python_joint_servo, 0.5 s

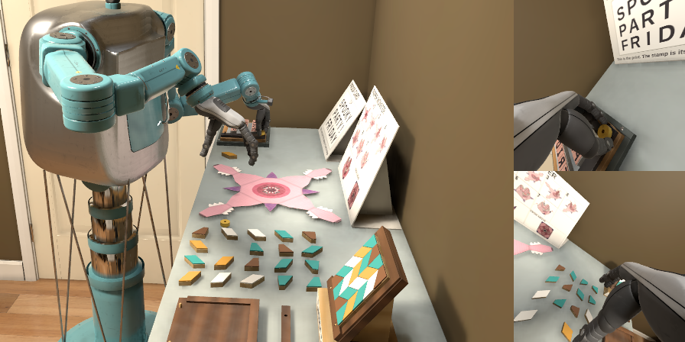R joints 88 54 -84 137 50 -88 82, 419 -182 257, 0 0 -100, 100 0 0, 96, tips 15 -12 123, 21 106 124, 4 106 125. L joints -5 21 37 105 -6 -86 53, 285 608 53, 1 0 -100, -9 -100 0, 24, tips 15 -27 124, 24 -65 126, 6 -67 125. Torso joints 362. Base. Camera 814 -1369 733, -25 89 -38, 96 27 3
right.servo_j([1.531, 0.946, -1.470, 2.389, 0.880, -1.534, 1.433])
right.gripper.move(0.096)
right.move_thumb(0.015, -0.012, 0.123)
right.move_index(0.021, 0.106, 0.124)
right.move_middle(0.004, 0.106, 0.125)
left.servo_j([-0.094, 0.365, 0.652, 1.837, -0.104, -1.495, 0.926])
left.gripper.move(0.024)
left.move_thumb(0.015, -0.027, 0.124)
left.move_index(0.024, -0.065, 0.126)
left.move_middle(0.006, -0.067, 0.125)
torso.move(0.362)
base.move(0.000, 0.000, 0.000)

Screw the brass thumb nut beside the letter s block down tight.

right.servo_j([1.531, 0.948, -1.470, 2.388, 0.880, -1.532, 1.431])
left.servo_j([0.008, 0.339, 0.629, 1.785, -0.248, -1.613, 1.058])
left.gripper.move(0.004)
left.move_thumb(0.017, -0.042, 0.120)
left.move_index(0.023, -0.054, 0.123)
left.move_middle(0.006, -0.058, 0.123)
